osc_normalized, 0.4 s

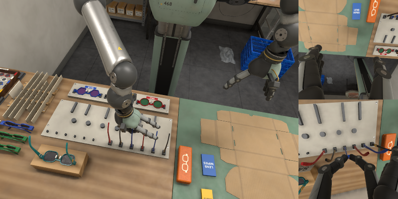R 637 -109 145, -8 15 -99, 3 99 15, 1, tips 0 -10 146, 23 102 129, 0 9 148, -23 100 131. L 486 291 327, 0 0 -100, 0 -100 0, 126, tips 0 76 145, 23 -74 147, 0 -74 147, -23 -74 147. Base. Camera 991 -34 815, -61 -4 -79, -16 98 8

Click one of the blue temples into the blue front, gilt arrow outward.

[-0.027, 0.001, 0.104, 0.000, 0.000, 0.000, 0.99, 0.000, 0.158, -0.104, 0.000, -0.048, 0.041, 0.000, -0.244, -0.186, 0.000, -0.065, 0.056, 0.000, 0.000, 0.000, 0.000, 0.000, 0.000, -1.00, 0.000, 0.000, 0.000, 0.000, 0.000, 0.000, 0.000, 0.000, 0.000, 0.000, 0.000, 0.000, 0.000, 0.000, 0.000]
